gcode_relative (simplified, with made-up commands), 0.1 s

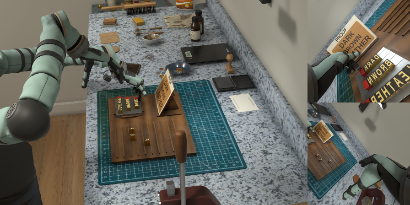R 419 -208 326, 0 0 -100, 100 0 0, 81, tips 13 -10 103, 18 89 104, 3 90 105. L 587 184 38, 0 0 -100, -98 18 0, 0, tips 42 -74 76, 13 -51 107, 5 -37 63. Base. Camera 261 -1457 952, 20 85 -49, 96 -27 -6

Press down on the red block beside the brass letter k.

T2 G91 G1 X-0.1 Y-0.9 Z4.5
T2 M100 (thumb) -1.0 0.5 0.0
T2 M100 (index) 0.0 3.9 -1.9
